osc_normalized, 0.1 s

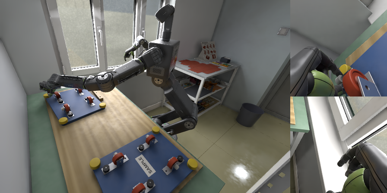R 406 -179 175, 0 0 -100, 94 34 0, 35, tips 15 12 124, 15 81 125, 6 44 74, -10 40 66, -21 39 60. L 651 513 59, 37 14 -92, -87 40 -29, 3, tips 16 -34 124, 16 -60 125, 7 -45 63, -10 -43 56, -22 -42 51. Base. Camera -208 1001 565, 28 -81 -52, -93 -37 8

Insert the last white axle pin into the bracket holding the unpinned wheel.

[0.000, 0.000, 0.000, 0.000, 0.000, 0.000, 0.27, 0.000, 0.000, 0.000, 0.000, 0.000, 0.000, 0.000, 0.000, 0.000, 0.000, 0.000, 0.000, 0.000, 0.000, 0.000, -0.014, -0.006, -0.003, 0.000, 0.000, 0.000, 1.00, 0.000, 0.000, 0.000, 0.000, 0.000, 0.000, 0.000, 0.000, 0.000, 0.000, 0.000, 0.000, 0.000, 0.000, 0.000, 0.000, 0.000, 0.000]
